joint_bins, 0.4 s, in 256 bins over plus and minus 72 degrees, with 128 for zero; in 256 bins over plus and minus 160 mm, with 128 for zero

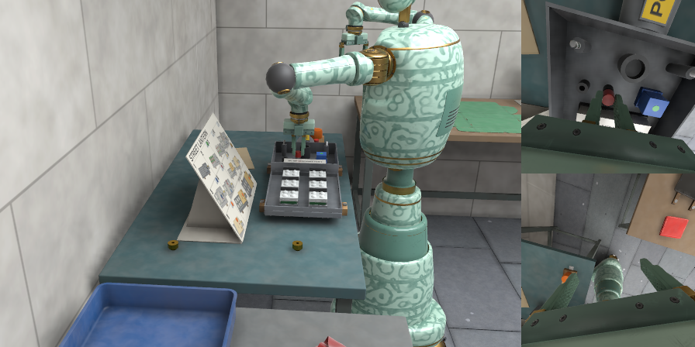R joints 125 71 -111 105 -118 116 -156, 418 -399 309, 1 0 -100, -50 -87 -1, 110. L joints 96 61 -124 134 90 -79 40, 302 252 90, 0 0 -100, -87 -50 0, 20. Torso joints 400. Base. Camera -666 1864 792, 53 -75 -39, -82 -58 0

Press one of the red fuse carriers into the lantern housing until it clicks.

128 128 128 128 128 128 128 255 128 128 128 128 128 128 128 0 128 128 128 128
